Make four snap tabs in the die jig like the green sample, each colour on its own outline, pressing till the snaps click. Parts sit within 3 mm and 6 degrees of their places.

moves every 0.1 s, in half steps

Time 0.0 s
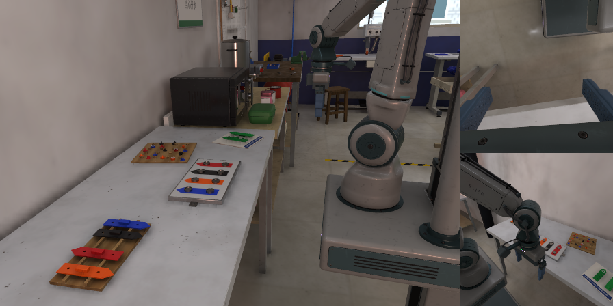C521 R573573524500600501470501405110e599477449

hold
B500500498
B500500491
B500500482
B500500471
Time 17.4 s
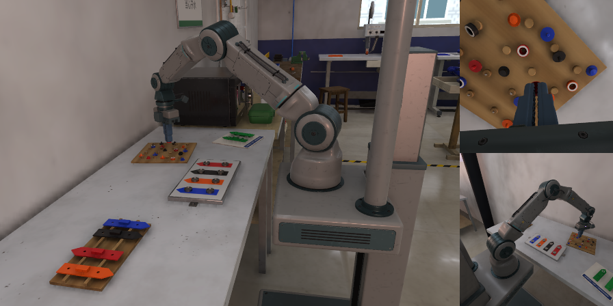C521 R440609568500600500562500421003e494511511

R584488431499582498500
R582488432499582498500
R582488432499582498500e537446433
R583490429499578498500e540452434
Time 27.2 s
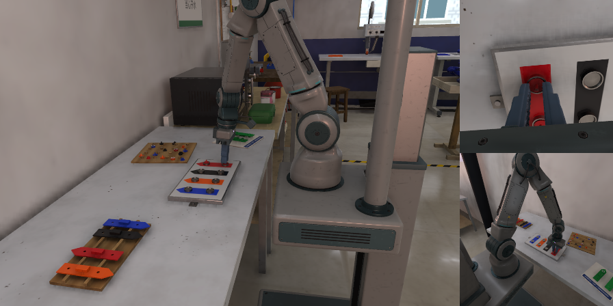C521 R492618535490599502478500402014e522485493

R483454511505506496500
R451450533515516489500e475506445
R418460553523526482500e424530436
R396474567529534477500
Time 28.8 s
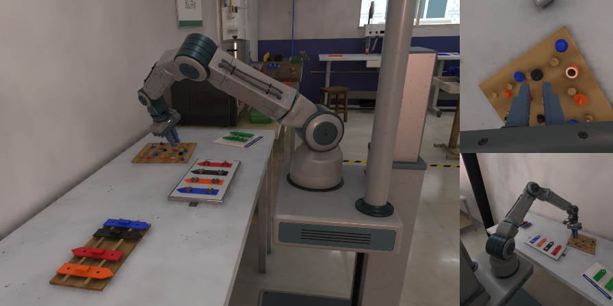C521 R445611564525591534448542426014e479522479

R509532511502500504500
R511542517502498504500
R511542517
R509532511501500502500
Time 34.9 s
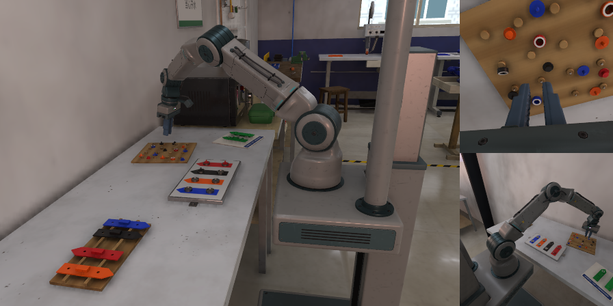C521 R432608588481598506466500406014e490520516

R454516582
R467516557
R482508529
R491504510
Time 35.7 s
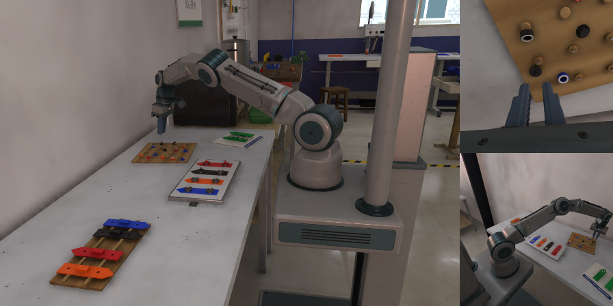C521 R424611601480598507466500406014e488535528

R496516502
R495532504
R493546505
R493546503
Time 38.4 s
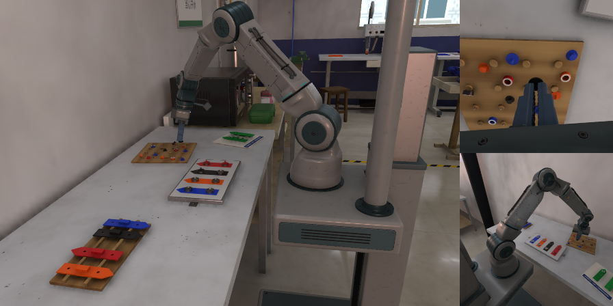C521 R451608565478598499506501400003e505499507

R581492393500466500500e567438453
R581492393500466500500
R581490393499466498500
R581492393499466498500
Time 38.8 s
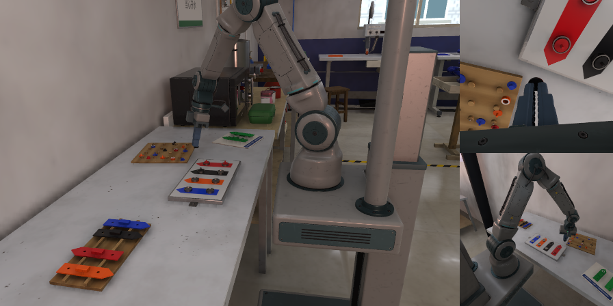C521 R468606542479598494531501405003e521487497

R580494394499468498500
R576500402497478499500
R568506414497488499500
R550508436
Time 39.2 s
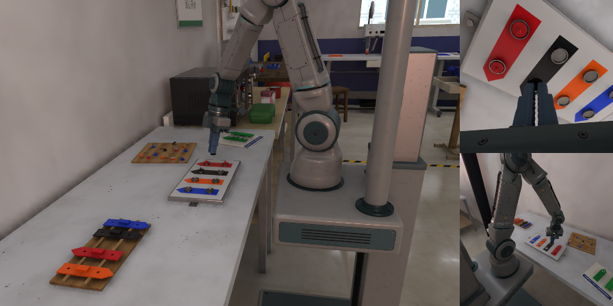C521 R482606524480598491545501411003e536480490

R531506459500500500500
R514504481
hold
R500500500
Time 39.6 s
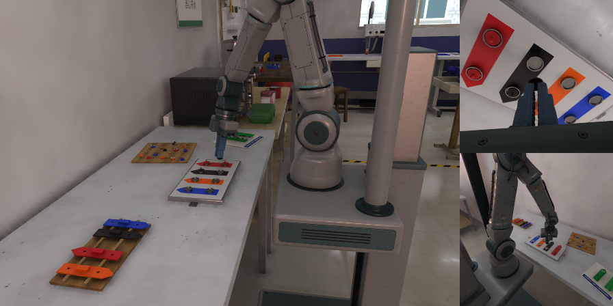C521 R488607516480598491546501411003e540479488

hold
R500502500
R501516502
R501532502
R500546500
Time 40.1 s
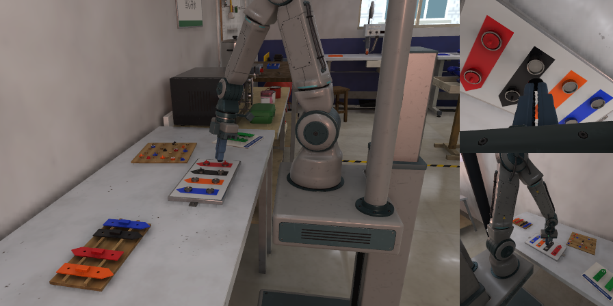C521 R488610517481598490546500411003e536480489

R500552500
R502542499
R503526501
hold
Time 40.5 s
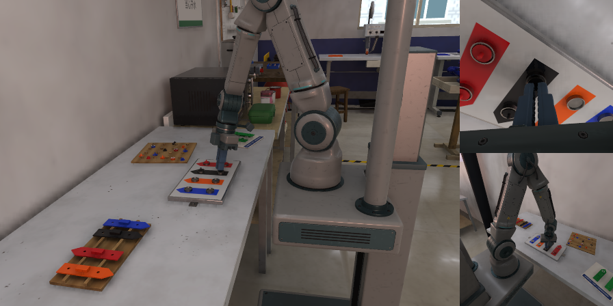C521 R488618517481598490546500411003e529483495

R500502500
hold
hold
R498500501500500500511
hold
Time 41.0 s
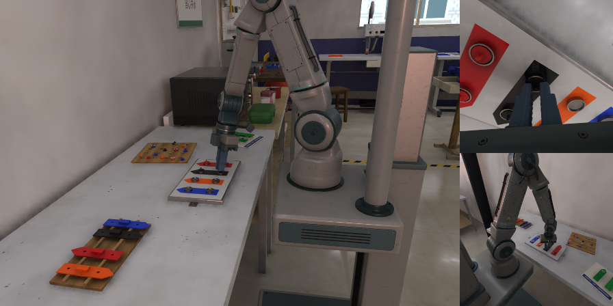C521 R488619517481598490546500411014e529483495

hold
hold
R502488499
R502470499
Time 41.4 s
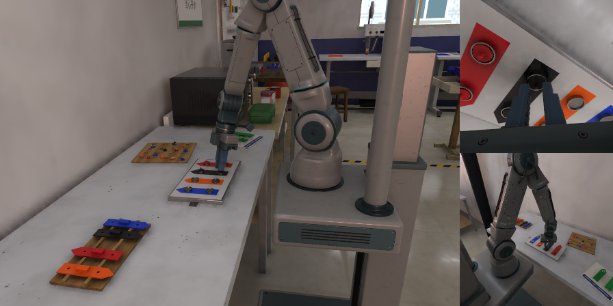C521 R488617517481598490546500411014e529483494

R483456511501502497500
R454454536501508493500
R423466560504514488500
R404482576505520487500e420532500
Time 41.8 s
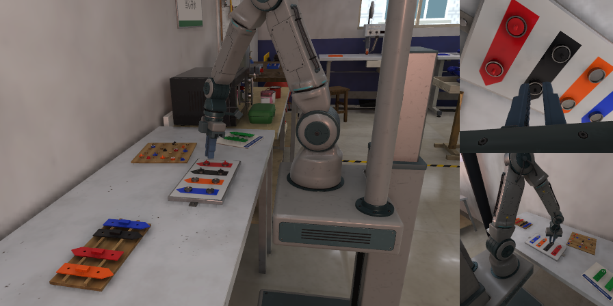C521 R477609525486599493540500408014e529482491

R392492583505522487500e399546507
R388496585505522485500e395556513
R391496586505522485500e397566517
R391498586505522487500e401574521
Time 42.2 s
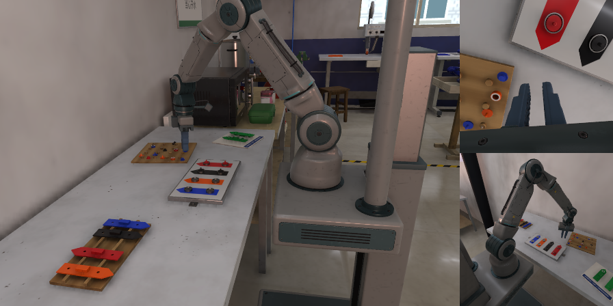C521 R454608543496600498524499403014e507494493

R393500583504518490500e410580528
R398506579504510494500e423582538
R416510563502504499500e442572539
R440510544
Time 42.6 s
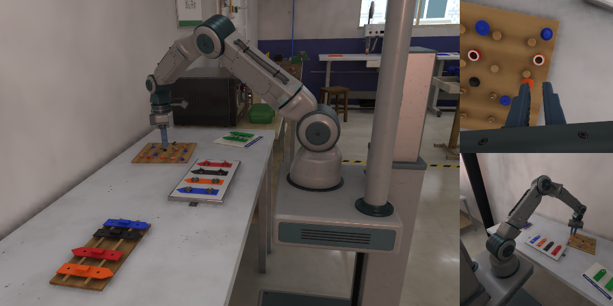C521 R436609556501600500518500402014e491510500

R467506524501500502500
R487502510
R496500502
hold
hold
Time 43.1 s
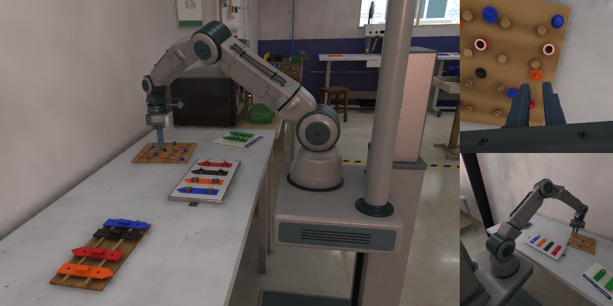C521 R432610559500600500518500402014e488514502

R500516500
R500534500
R500546500
R499546503
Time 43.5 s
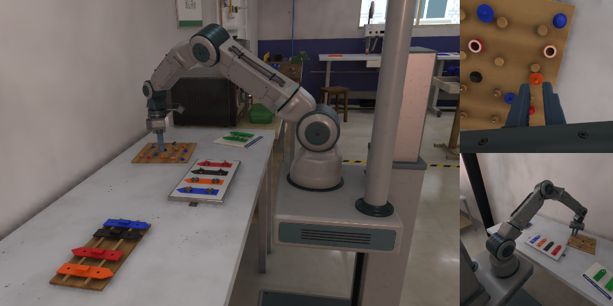C521 R432616559500600500518500402014e487517503

R500536500
R500524500
hold
R500504500
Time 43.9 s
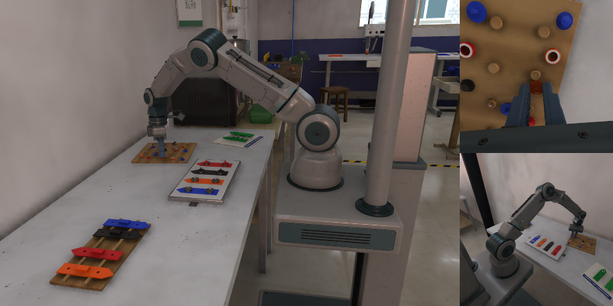C521 R432622559500600500517500402014e485519504

hold
R500500500500500500486
hold
hold
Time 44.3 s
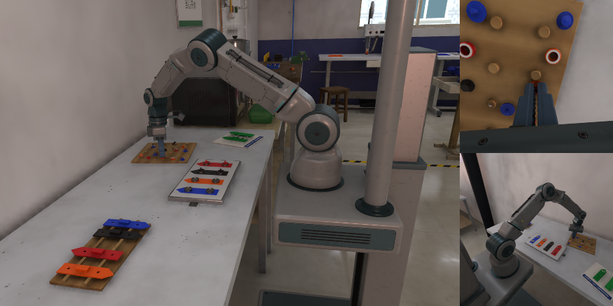C521 R432622559500600500517500402003e485519504

hold
hold
hold
R500480500
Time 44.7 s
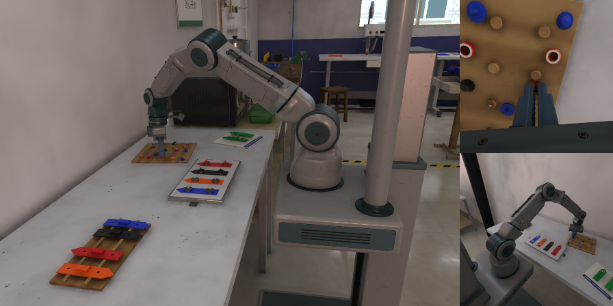C521 R432622559500600500517500402003e485519504

R502460495500502500500
R517444473500508500500
R536444446500514500500
R555456417500520500500
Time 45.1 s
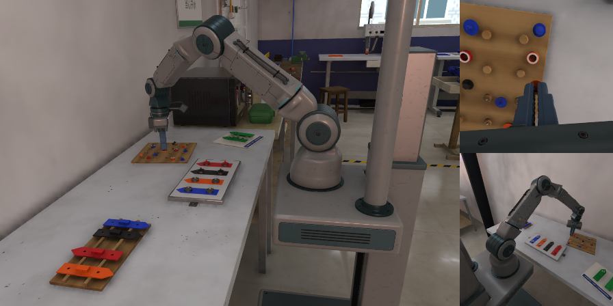C521 R437611552499600500511500401003e490511499

R568472396500526500500
R573482388499528498500e555432419
R575484387499528498500e561440423
R573486388499530498500e567444431
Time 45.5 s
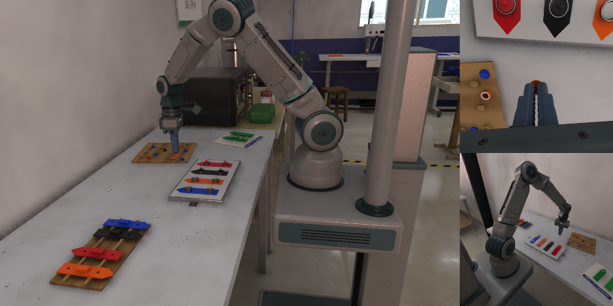C521 R452607529499600501490501400003e502496483

R573488388500528500500e573448440
R569494394498520501500e570456450
R563500405497510499500e565466463
R545504432
